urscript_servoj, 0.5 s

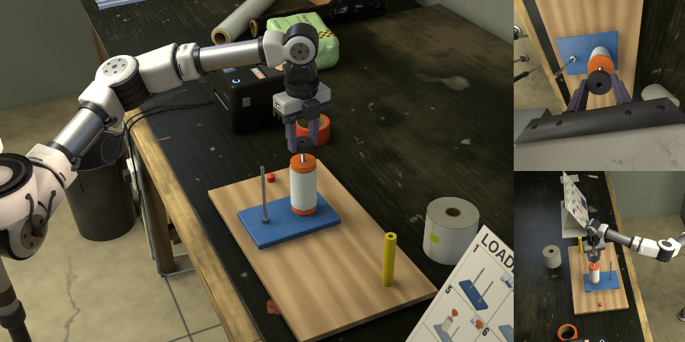R joints -60 107 85 72 75 100 -126, 793 229 223, -1 0 -100, 92 39 -1, 40. Torso joints 611. Camera 605 -952 995, 6 82 -57, 99 -11 -6
servoj([-1.0438, 1.8631, 1.4875, 1.2487, 1.3152, 1.7452, -2.2062])
rq_move(162)
set_torso([0.611])

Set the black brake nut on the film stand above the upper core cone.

servoj([-1.0512, 1.8509, 1.4985, 1.2545, 1.3309, 1.7265, -2.1982])
rq_move(253)
